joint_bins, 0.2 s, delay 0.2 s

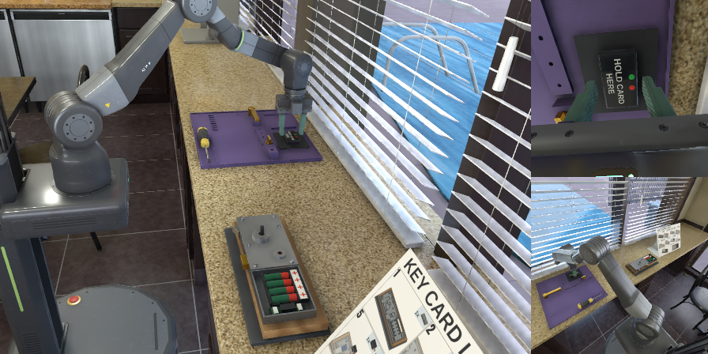R joints -20 58 55 0 67 112, 696 157 917, 0 0 -100, 100 -5 0, 55. Torso joints 481. Base. Camera 261 -1140 1544, 23 83 -51, 97 -24 5

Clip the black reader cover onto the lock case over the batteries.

128 130 129 128 126 128 128 128 128 128 128
